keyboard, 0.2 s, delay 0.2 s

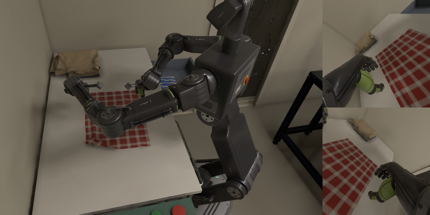R -57 820 1002, -3 99 10, -34 -11 93, 54, tips 15 13 124, 21 81 125, 4 81 125, -13 82 122, -28 84 109. L -324 819 947, -1 100 7, 15 7 -99, 53, tips 14 -13 125, 21 -81 125, 4 -82 126, -13 -82 122, -28 -84 109. Base. Camera 1759, 4 66 75, 100 -6 0

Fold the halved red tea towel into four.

R> d1 f6 w1 L> d1 f5 w1
